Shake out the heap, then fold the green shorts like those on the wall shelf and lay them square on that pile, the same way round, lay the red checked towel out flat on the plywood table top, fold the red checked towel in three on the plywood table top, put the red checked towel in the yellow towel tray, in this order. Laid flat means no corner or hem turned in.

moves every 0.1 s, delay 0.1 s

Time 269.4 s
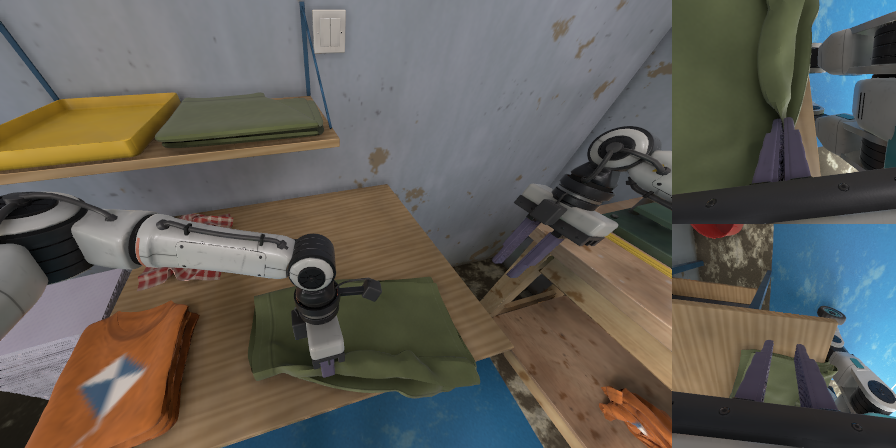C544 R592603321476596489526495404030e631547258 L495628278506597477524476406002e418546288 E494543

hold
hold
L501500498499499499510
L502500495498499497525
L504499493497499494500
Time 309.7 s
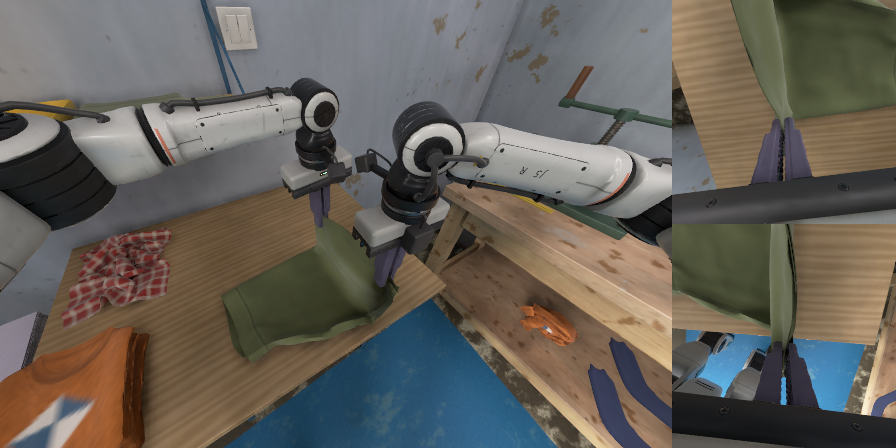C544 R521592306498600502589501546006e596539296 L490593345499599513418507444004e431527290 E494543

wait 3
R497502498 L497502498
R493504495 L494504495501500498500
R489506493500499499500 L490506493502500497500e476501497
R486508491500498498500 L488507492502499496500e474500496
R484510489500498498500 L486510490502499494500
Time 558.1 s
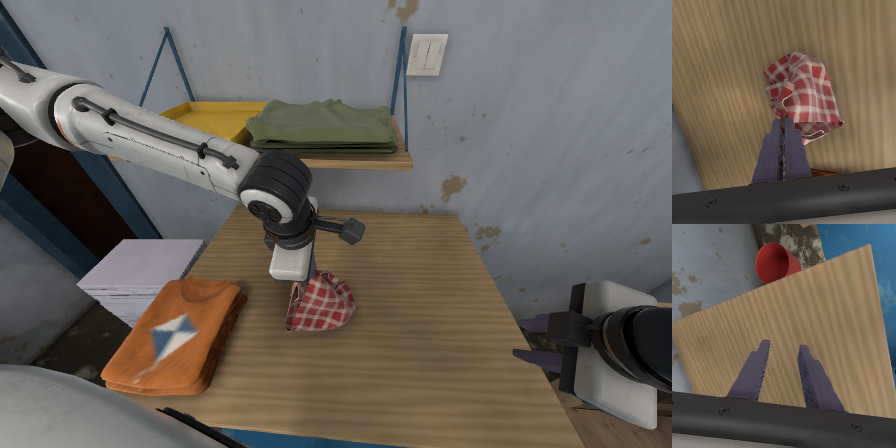C541 R579601288514590540455542422039e627517218 L485597319503595532493532405003e412511306 E520540

L498520483495500501500
L498520482494500500500e505505503
L498520482495500500500e504506504
L498519482495500500500e505508504
L498519481495500500500e503511505
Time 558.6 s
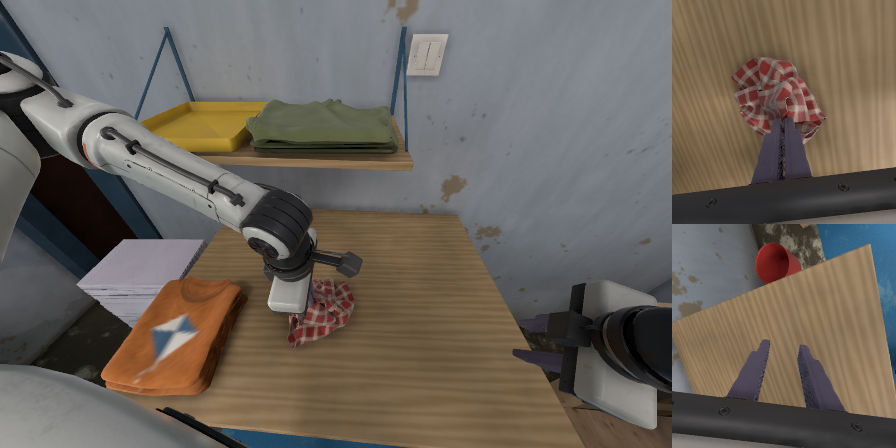C541 R579601288514590540455542422039e627517218 L484609309502597523493523403003e415515309 E520540

L497519481495500501500e505509505
L497518480495500501500e505509505
L498516480494500500500
L498515480494500500500
L497513482495500500500
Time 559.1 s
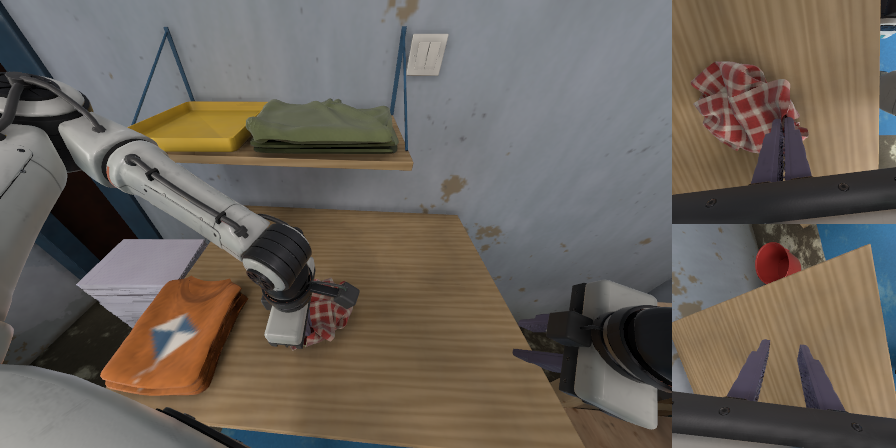C541 R579601288514590540455542422039e627517218 L483618299501599514493514401003e417521311 E520540

L497511484496500500500
L498508487497500500500
L499506491
L500503495
hold
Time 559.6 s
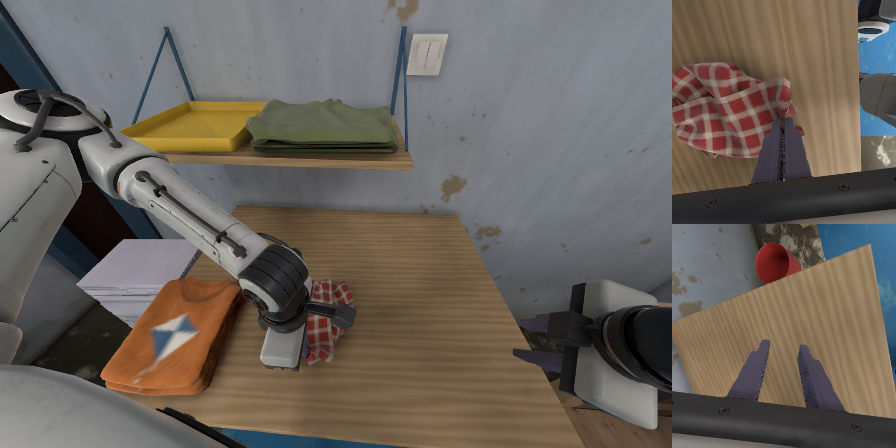C541 R579600288514590540455542422039e627517218 L482623292501600509493509401003e418525313 E520540

hold
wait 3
R497501500500501501500
R494502500499502503500
R490502501498504506500
R487503501498505509500
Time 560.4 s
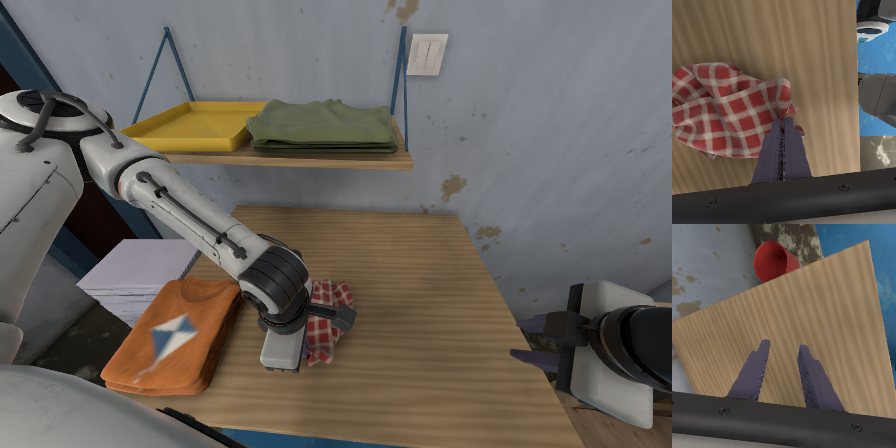C541 R578601288513591540453541422039e627517219 L482623292501600509493509401003e419525313 E520540

R484503501498506511500
R482504501497508513500
R480504501497508513500
R480504502497508513500
R480504502497508513500
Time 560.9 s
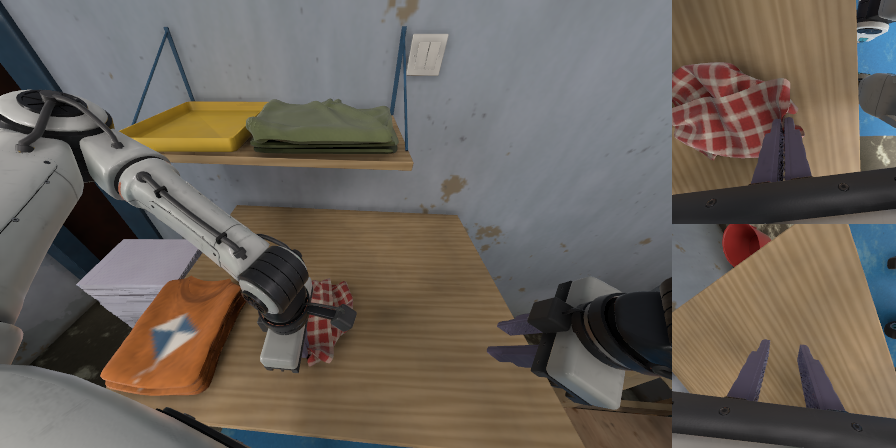C541 R569603288499594534436525428039e627519221 L482623292501600509493509401003e419525313 E520540

R480504502498508513500e501504502
R481504501498507513500e500504501
R480504501497507513500
R480503502497508513500
R480503502497508513500
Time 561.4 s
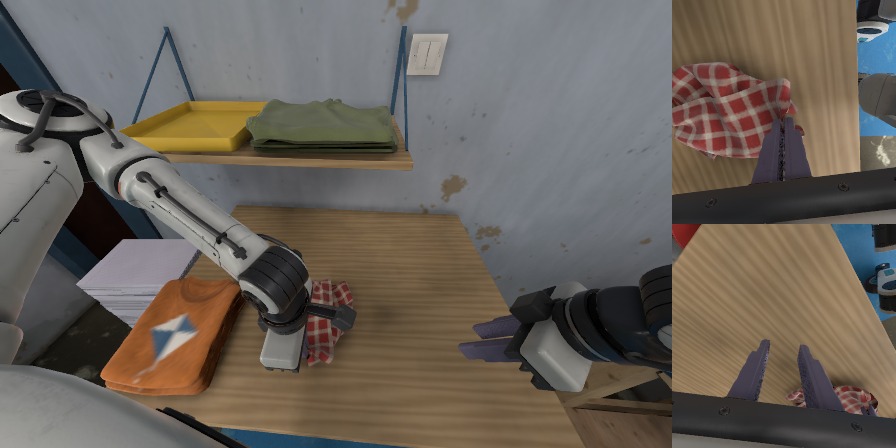C541 R558605289481593530422504437039e627522223 L482623292501600509492509401003e419525313 E520540

R480504501497508513500
R480504502497508513500
R480504502496507513500
R480505501495507512500
R480506500494507512500
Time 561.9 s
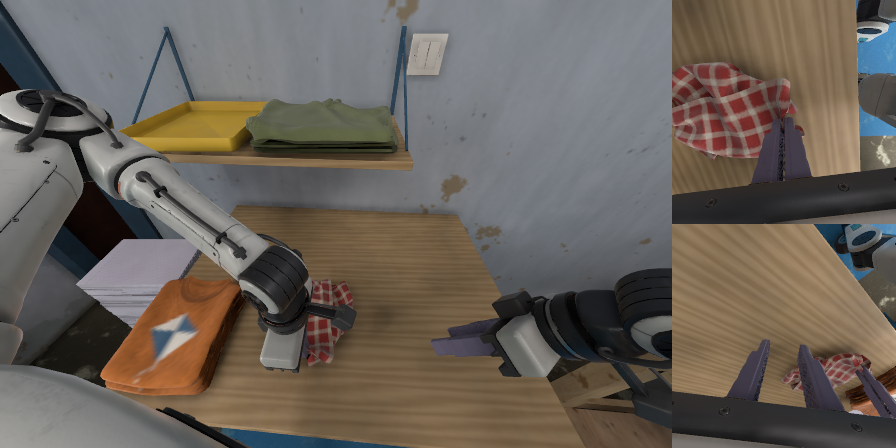C541 R547607290463588528416480450039e628527225 L482623292501600509492509401003e419525313 E520540

R479506500493506512500
R479506499492506512500
R479507499492506511500e497508511
R479507499492506511500e497509510
R479507499492506512497e497511509
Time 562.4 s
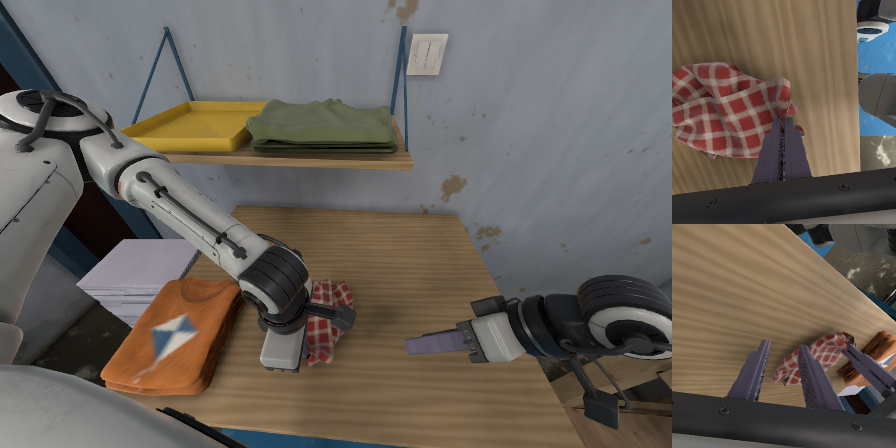C541 R535611290447582521417456465039e626532230 L482623292501600509492509401003e419525313 E520540

R479507500492507512500e498516507
R480506501493507511500e498517506
R479507500493506511500e497517506
R479506500492506512500e497518506
R480506500492506512500e497518505
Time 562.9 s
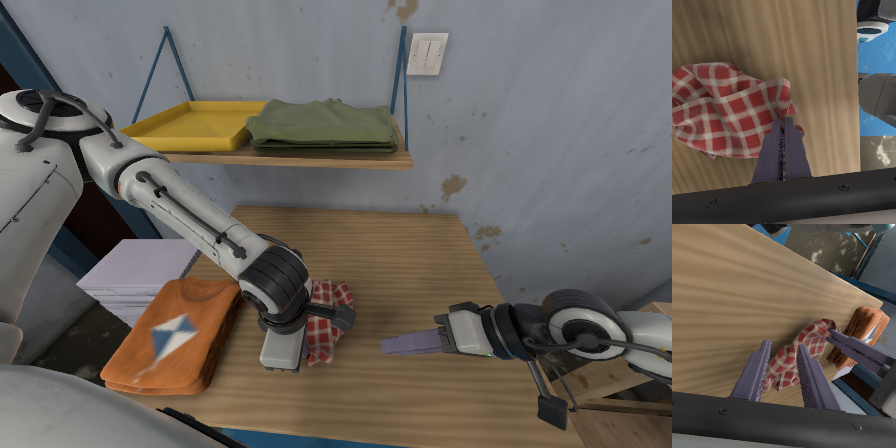C541 R524614290433572517426435484036e625540235 L482623292501600509492509401003e419525313 E520540

R481506500492506511500
R483505500493506510500
R486505500494505509500
R489503500496503507500
R491502500498502504500
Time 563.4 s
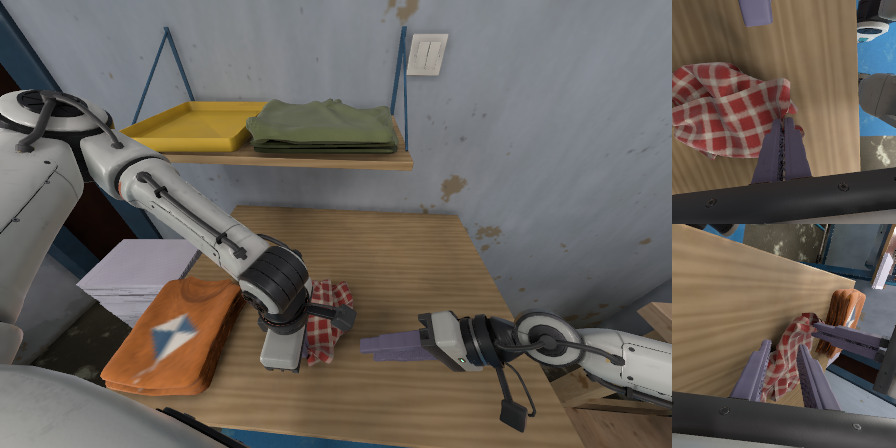C541 R514617290421560515440420502036e623550237 L482623292501600509492509401003e419525313 E520540

R495501500
hold
hold
hold
R498502501
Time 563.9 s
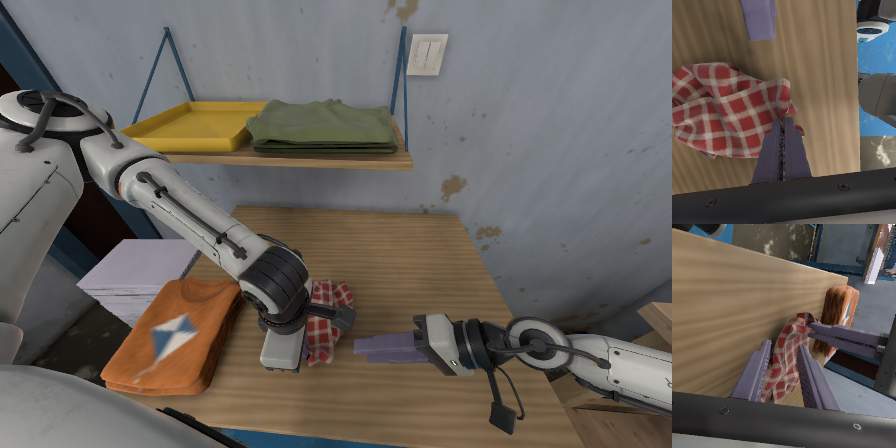C541 R512618289419557515443418504036e622552237 L482623292501600509492509401003e419525313 E520540

R494504501
R491506501
R489507501
R488508501499500500500
R486509502
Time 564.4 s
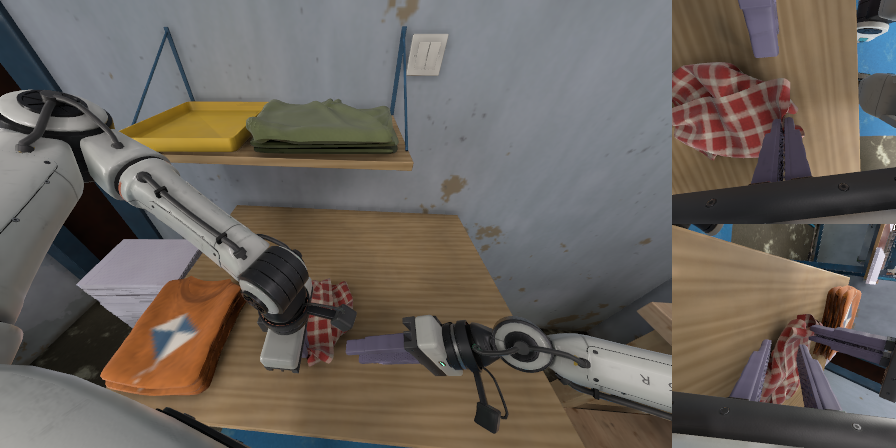C541 R507621290419557515443418504036e620553241 L482623292501600509493509401003e419525313 E520540

R485509503500501500500
R485509502
R485507502
R484505502
R485504502
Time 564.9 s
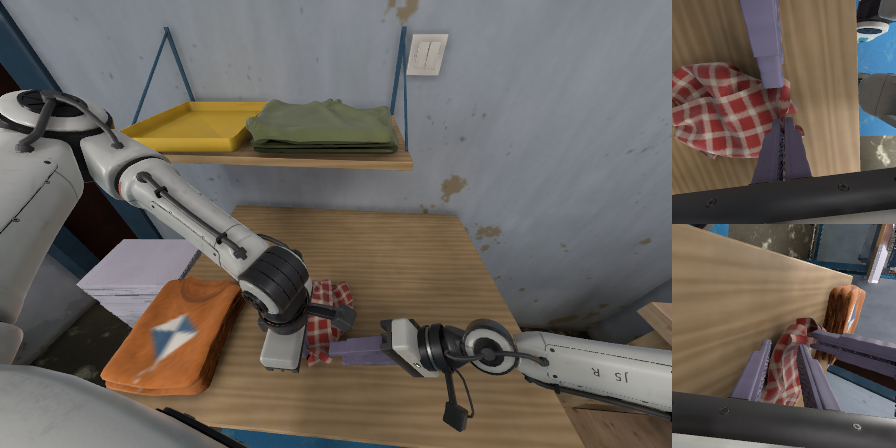C541 R499625291419557515443418505036e614554248 L482623292501600509492509401003e419525313 E520540

R487503501
R490501501
R492501501
hold
R499501501500500500497
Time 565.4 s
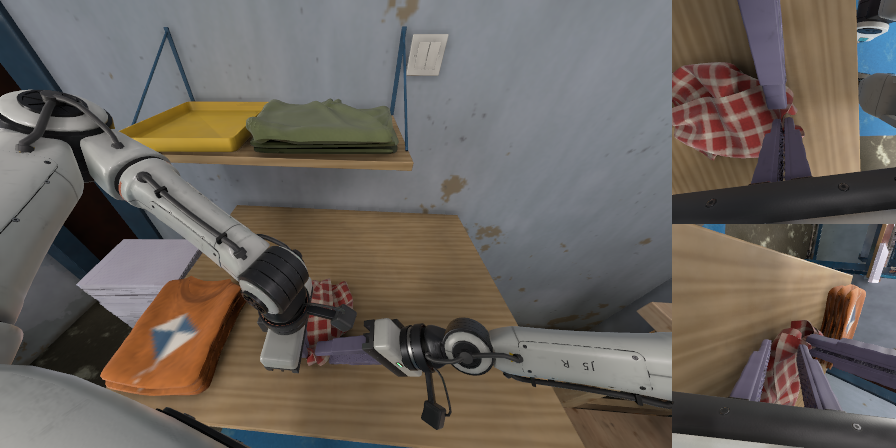C541 R493627291419557515443418505036e609552255 L482623292501600509492509401003e419525313 E520540

hold
R500500500
R500500500500500500509
hold
hold
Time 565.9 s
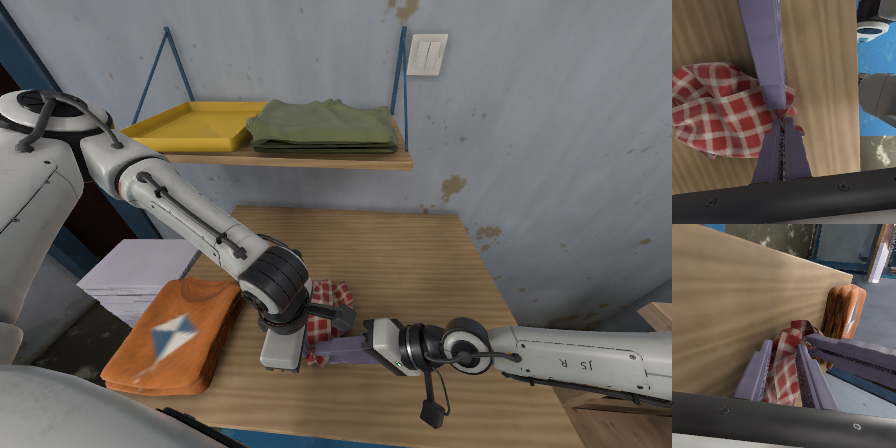C541 R493627292419557515443418505033e608552255 L482623292501600509493509401003e419525313 E520540

hold
R499498499500500500490
R498497499500500500490
R498497499500500500490
R498497499
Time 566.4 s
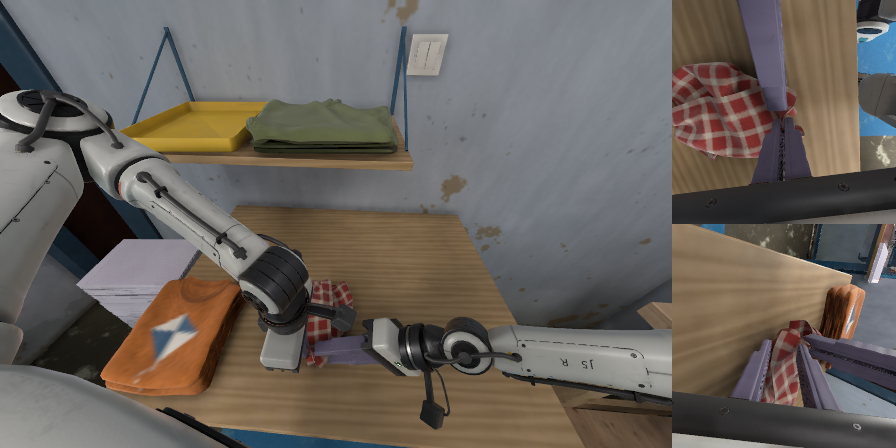C541 R493626291419557515443418505035e608551256 L482623292501600509493509401003e419525313 E520540

R498496499
R498496499500500500490
R498497499500500500490
R498498499500500500493
R499498500500500500493
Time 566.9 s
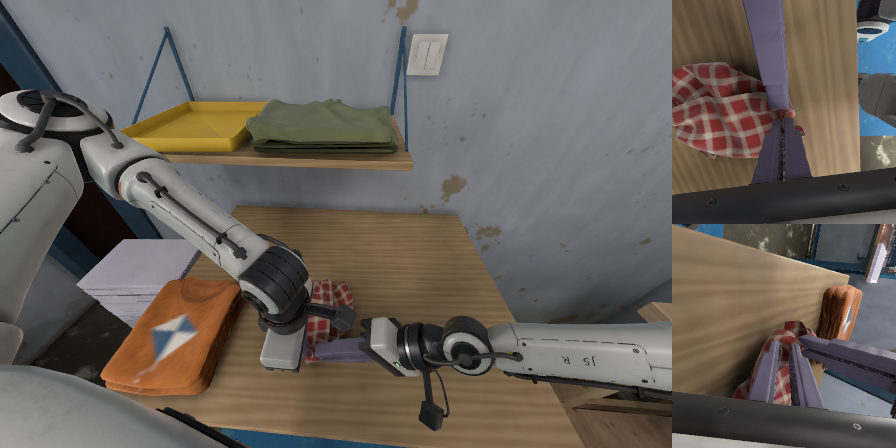C541 R492624291419557515443418505015e607548257 L482623292501600509493509401003e419525313 E520540

R500499500500500500493
hold
R500500500500500500495
hold
hold
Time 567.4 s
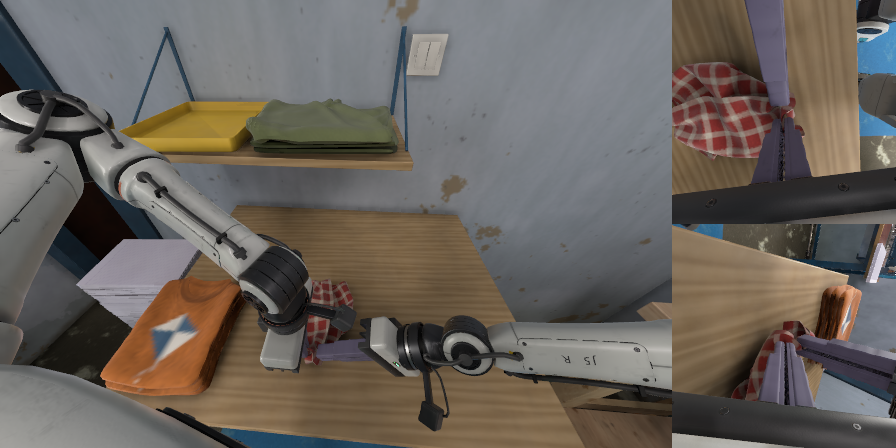C541 R491624291419557515443418505002e607547258 L482623292501600509492509401003e419525313 E520540

hold
hold
L500500500500500500510
L500500500500500500509
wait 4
L500500500500500500512
hold
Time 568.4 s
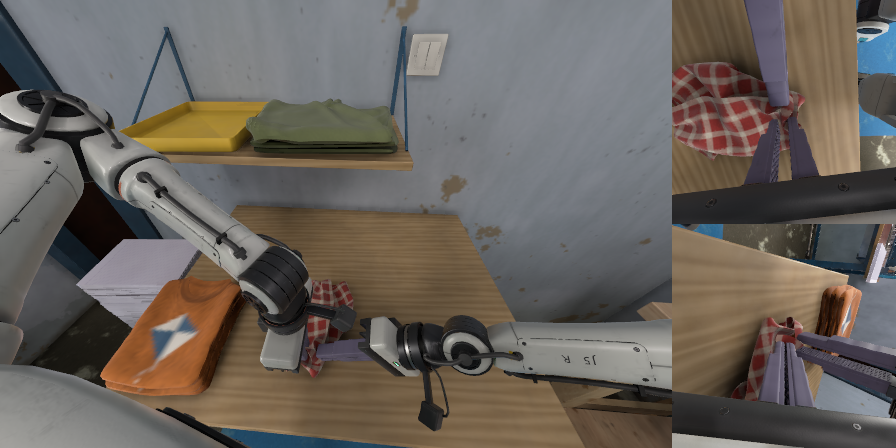C541 R491624291419557515443418505002e607547258 L482623292501600509492509401012e419525313 E520540

hold
hold
hold
hold
L498494502500502500500
L497488504500504501506
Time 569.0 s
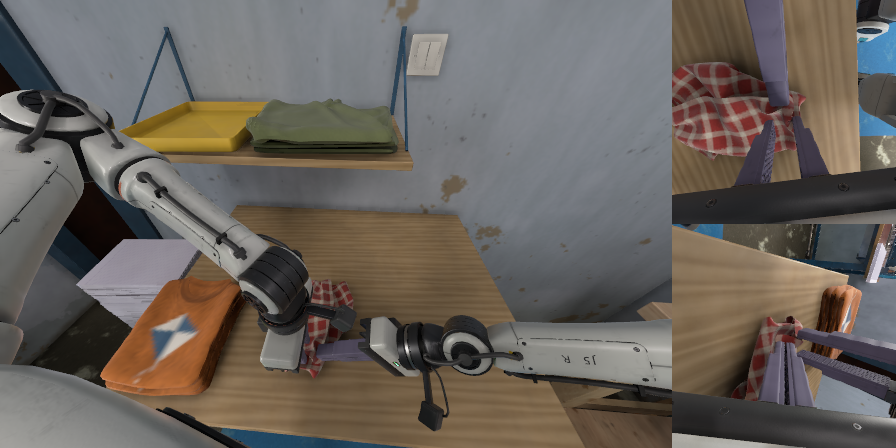C541 R491624291419557515443418505002e607547258 L482623292501600509492509401024e419525313 E520540

L496484506500507501500
L496481508500510500510
L496481510500512500500
L497484513500514501500e490489492
L499490515501514503500
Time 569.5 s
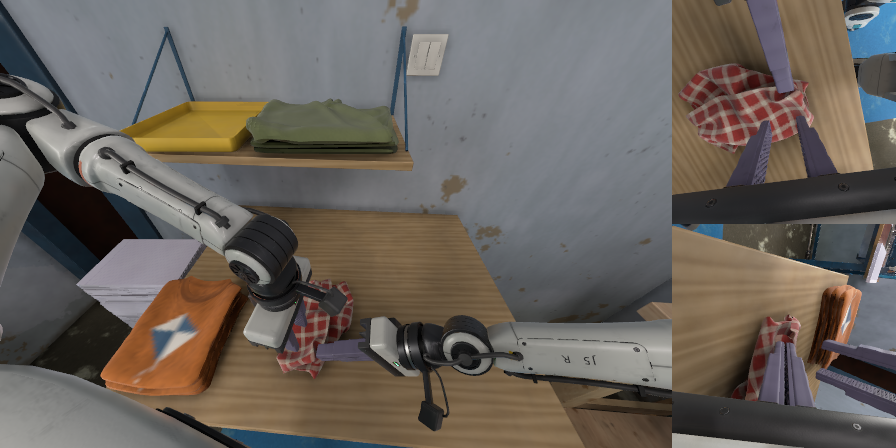C541 R491624291419557515443418505002e607548258 L480613296502600508475509404034e412520309 E520540

L501495515502514504500
L503498516502515503500
L504500516502515503503
L504502516502515503500
L504502516502514504500
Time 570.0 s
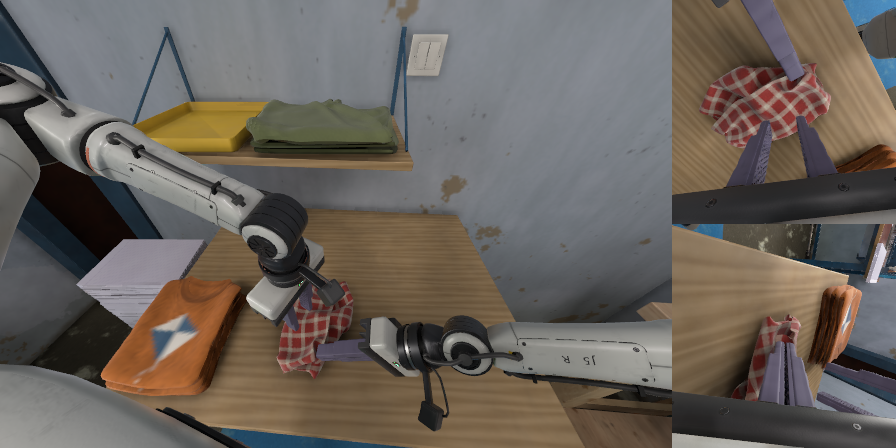C541 R491624291419557515443418505002e607548258 L481612304498599511448509415034e413518309 E520540

L503502516502514504500
L504502516501515503500
L504502516501515503500
L504501516502514503500
L504501516502514503500e507497501
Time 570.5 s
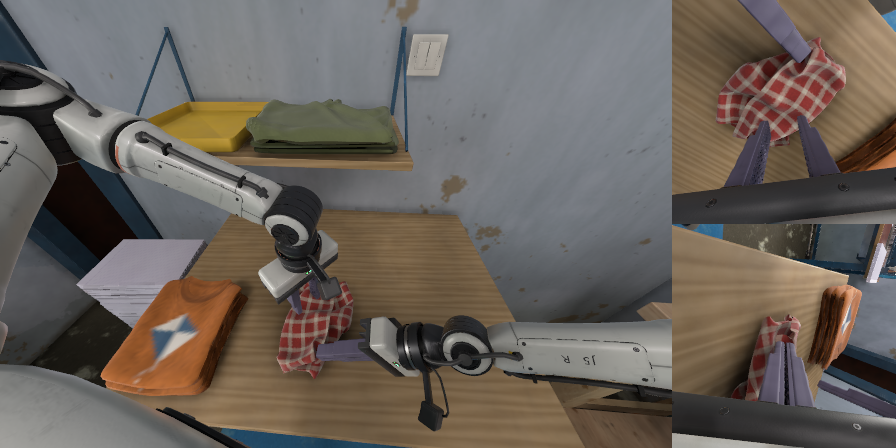C541 R491624291419557515443418505002e607547258 L483613313495599514426506433037e416518310 E520540

L505502516502515503503
L506503517502515503500
L506504516501514503500
L506504515501514504500
L507505515501514505500
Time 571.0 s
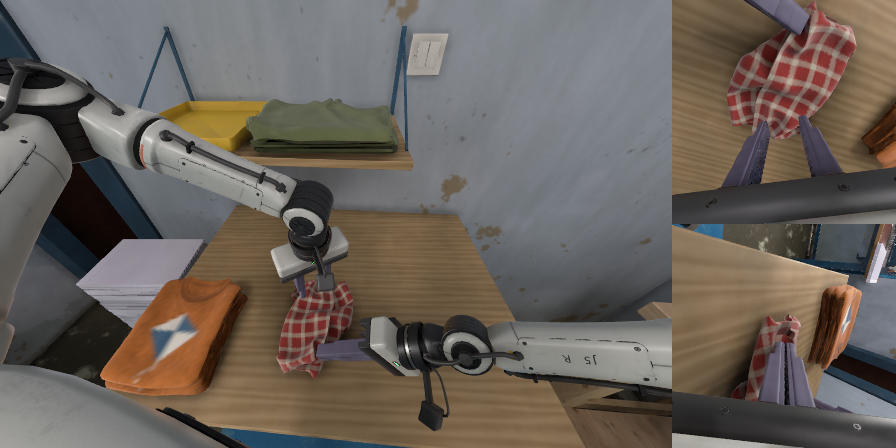C541 R491624291419557515443418505002e607547258 L485614321494598518412503453040e421518312 E520540

L507506515501514505500
L507506515501515504500
L508506515501515504500
L508506515501514504500e514501503
L508506515501514504500e513499502
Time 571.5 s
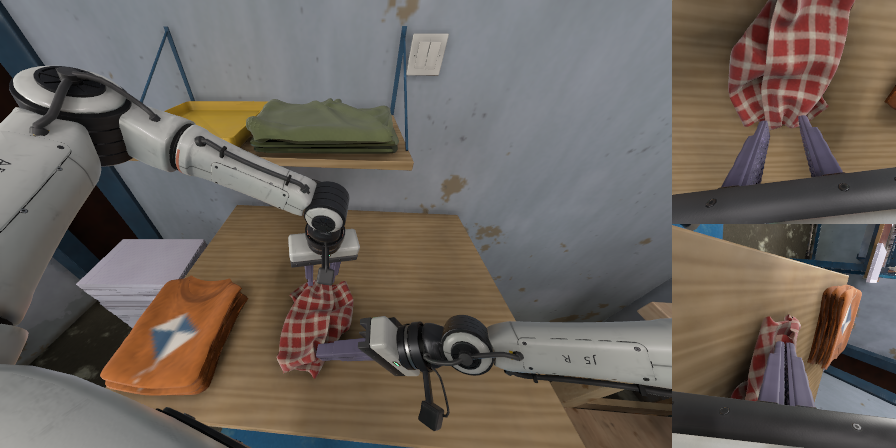C541 R491624291419557515443418505002e607547258 L490617330490597521402494482040e428520314 E520540

L507506514501514504500
L506505512501513504500
L505504511501511503500
L504503508500508502500
L503503506500504501500
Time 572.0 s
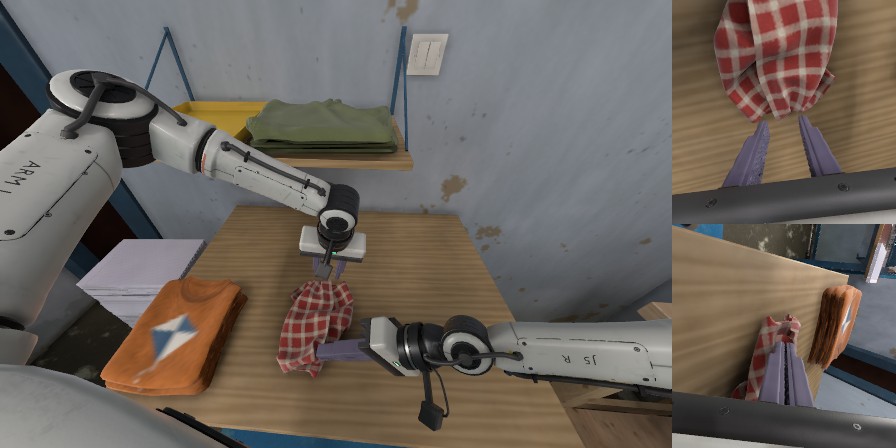C541 R491624291419557515443418505002e607547258 L493620337488596525401487505040e434521315 E520540

L502501503501502501500
L501500501
L500500500500500500500
L500500500
hold
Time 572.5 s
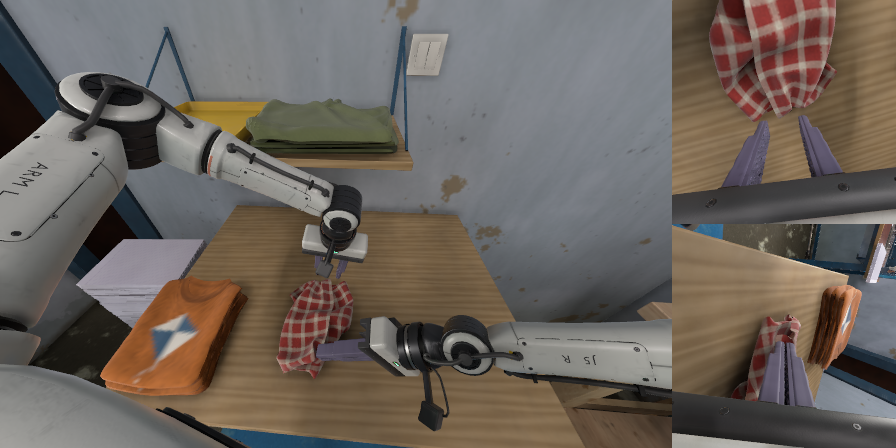C541 R491624291419557515443418505002e607547258 L494621339488596526401485508040e435521315 E520540

L500502501
L499506501
L498510501
L497514502500500499497
L497515503
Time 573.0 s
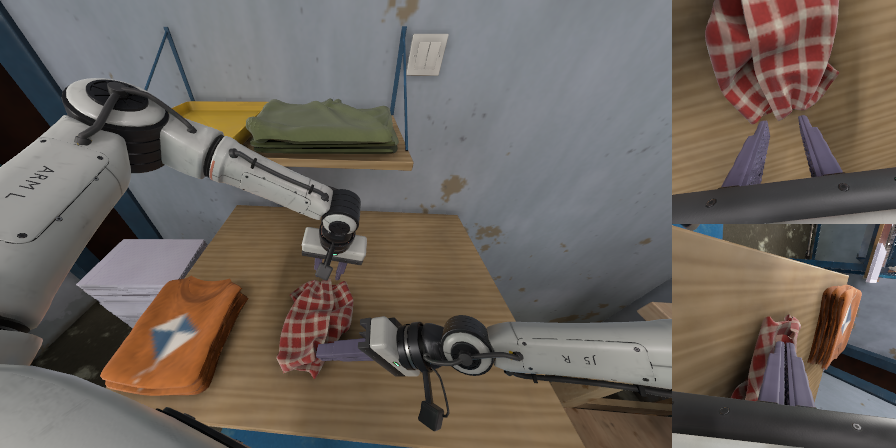C541 R491624291419557515443418505002e607547258 L493624339488596526401486508040e435523316 E520540

L497515503
L498515502499500500500
L498515501
L499512500
L499507500
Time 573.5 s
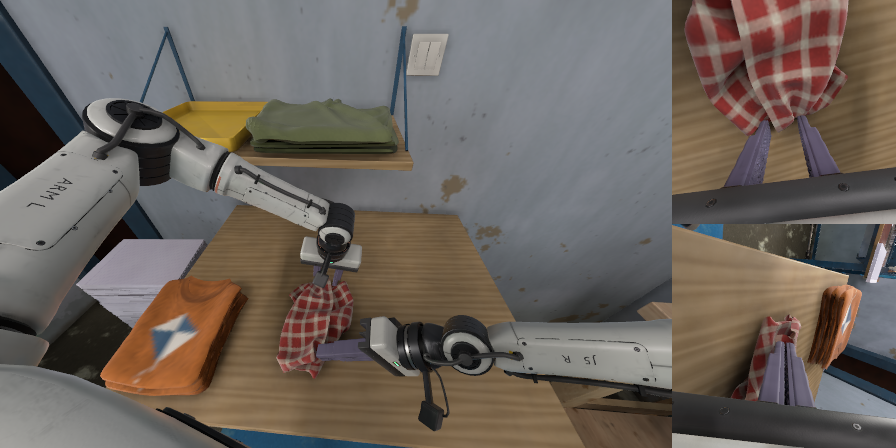C541 R491624291419557515443418505002e607547258 L492632340489596524401486508037e435528317 E520540

L499503500
hold
L500501500
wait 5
L500501500500500500493
hold
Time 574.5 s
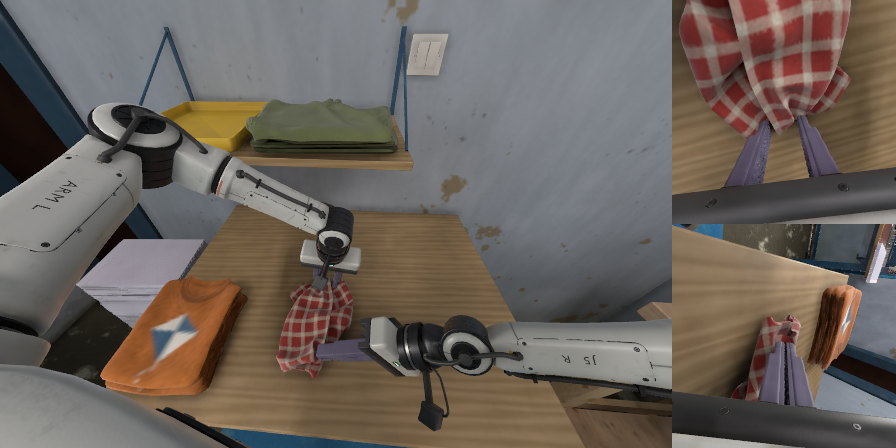C541 R491624291419557515443418505002e607547258 L492633340489596525401486508037e435529317 E520540

L499501499500500500490
L499501499500500500493
L499500499500499500490
hold
L500500499500500500491
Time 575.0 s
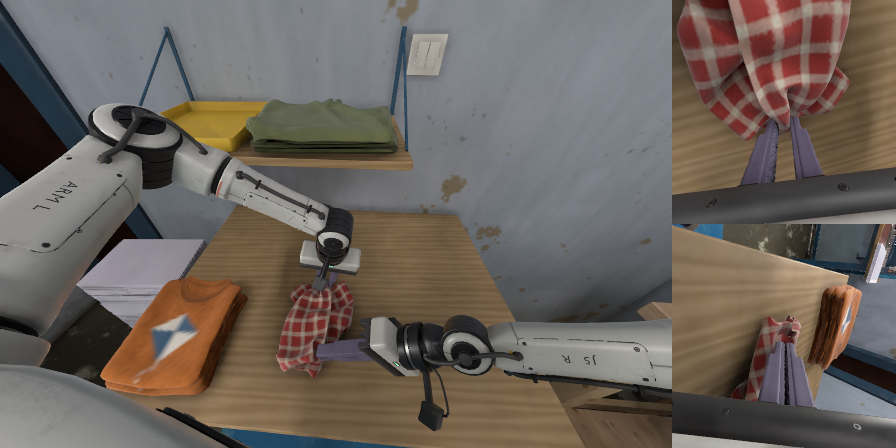C541 R491624291419557515443418505002e607547258 L491634340489596525401486508017e435529317 E520540

hold
L499500499500500500495
L499500499500500500495
L499500499
hold
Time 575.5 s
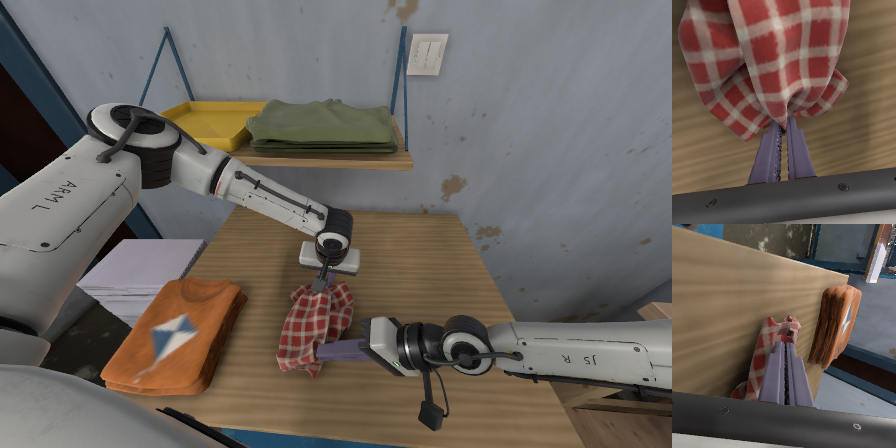C541 R491624291419557515443418505002e607547258 L491634339489596525401486508008e435529317 E520540

hold
hold
R502498496500498500500 L500498497500499500500
R504496492500497499500 L500494493500497500500
R507494488501495498500 L500491489500494500500
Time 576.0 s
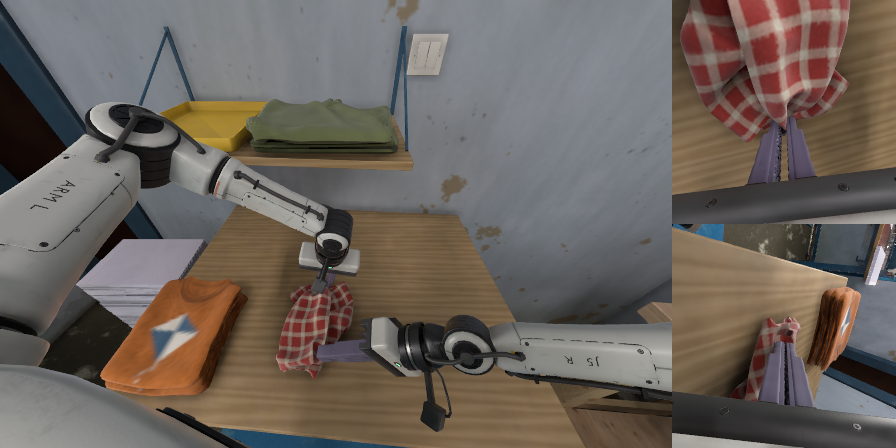C541 R492623290419557514443418504002e608548257 L491633338488596524401486506008e435529317 E520540

R508493485501492497500 L499488486499492500500
R510491482500489496500 L499486483498490500500
R511489480500488496500 L499483481498488500500
R513487481501488495500 L498482481498488500500
R514486484503489495500 L499480483498488499500
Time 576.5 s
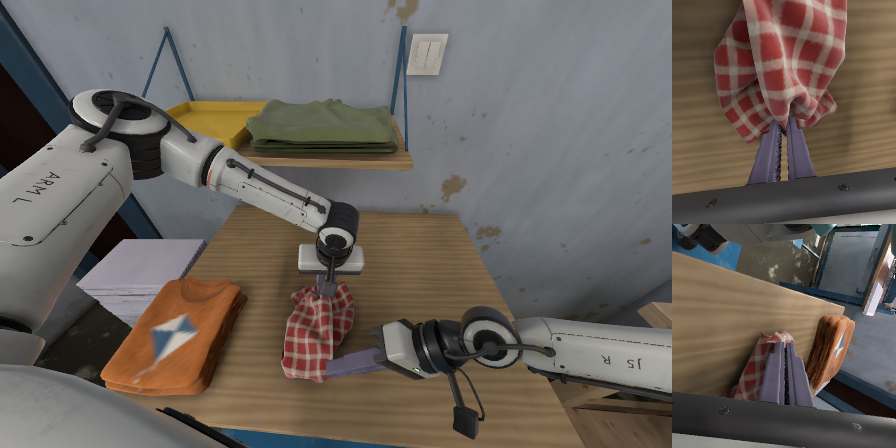C541 R497618281422563501437422493002e613548252 L490625329485597520401487489008e434525316 E520540

R515484488504489494500 L499479485498488498500
R516482492504490493500 L498478487498488498500
R517480494504490493500 L498477488497488498500
R517480495505490493500 L498476489497488497500
R517480496505490493500 L498476489497489497500
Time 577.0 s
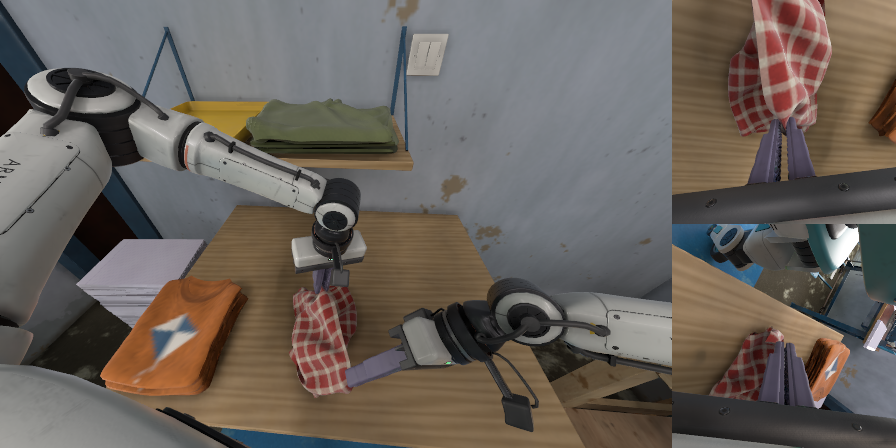C541 R507609276431572493432432474002e617539248 L490613322485598513406490467008e430520314 E520540

R517480497505490493500 L498476490497489497500
R517479498505490494500 L499476491497488497500
R516479499505490494500 L499476491497488497500
R515478501505490494500 L500475491497489497500e490489494
R515477503505490494500 L500474492498489496500e489486492
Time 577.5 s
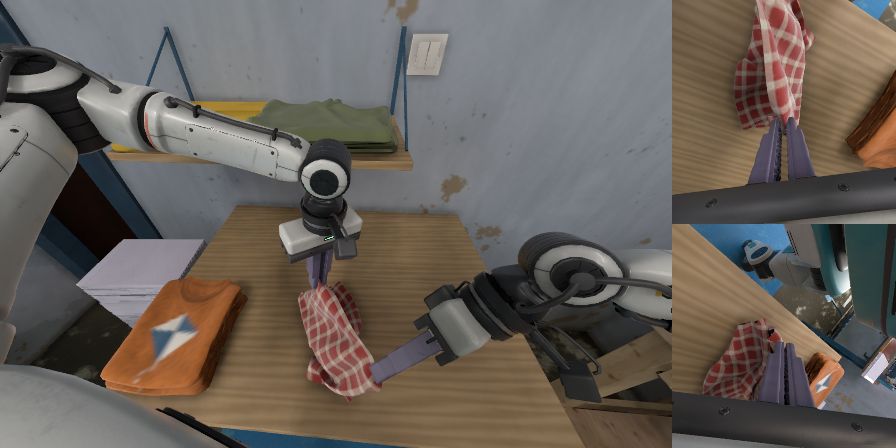C541 R516597275442580489431444455002e618529244 L489600316490599505415494448008e423515312 E520540

R515477504506490494500 L501474493498489495500
R514477505506490494500 L501474493497489495500
R513478505506490494500e496483499 L500475493497489496500
R513479505506491494500e495483499 L501475494497489496500
R512480504505492494500e496486499 L501478494497491496500
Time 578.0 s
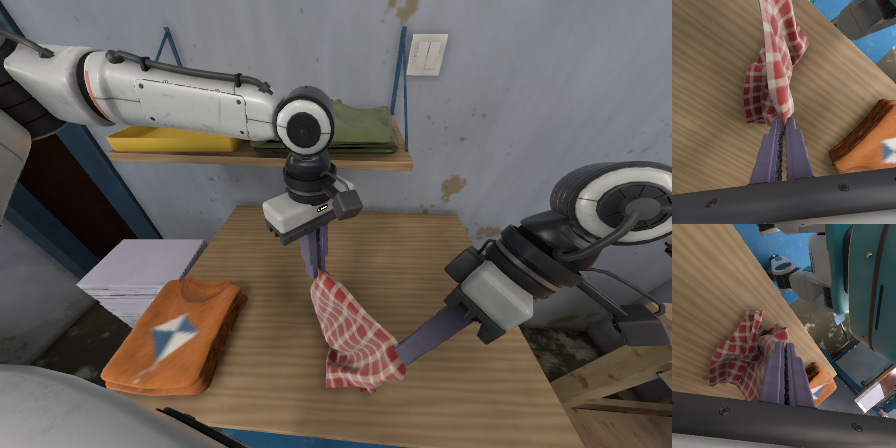C541 R524585277453588489436457436002e617521243 L489586312498600500428499431003e417510307 E520540

R510483503504492495500e497489499 L501481496498492496500
R508487503503494497500e498492499 L500486497499494497500
R506491502502497498500 L500489497499496499500
R503495501
hold
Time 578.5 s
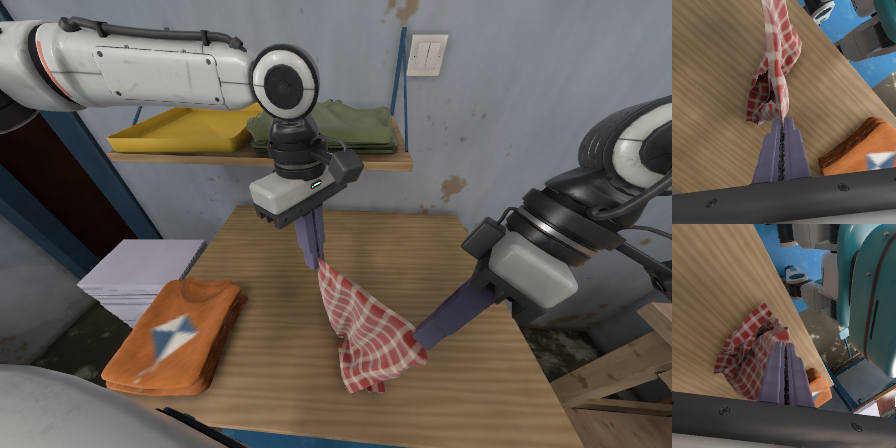C541 R528577279460591490440466428002e616516242 L490577310504600497436500423003e412508305 E520540

L500500501
R500500500500499500500
hold
hold
hold
hold
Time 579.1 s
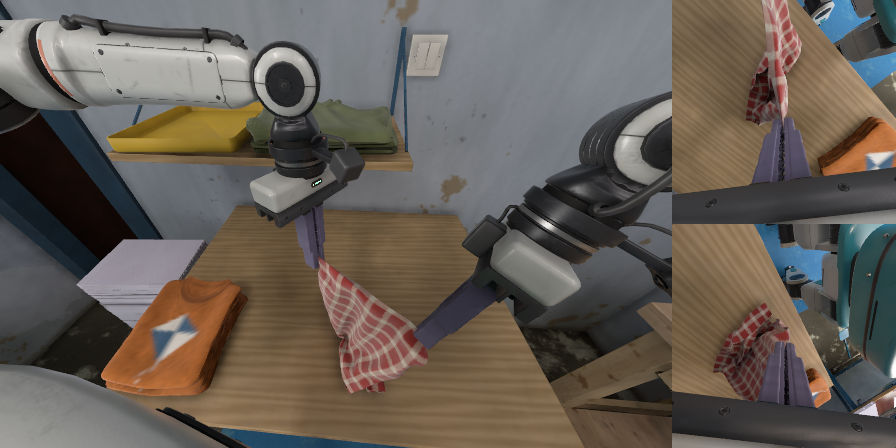C541 R528577279460591489441466427002e616516242 L490577310504600497436500423003e413508305 E520540

hold
hold
hold
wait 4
R503495501501500499500 L501495499500499499500
R505490502502499499500 L503489498500498499500
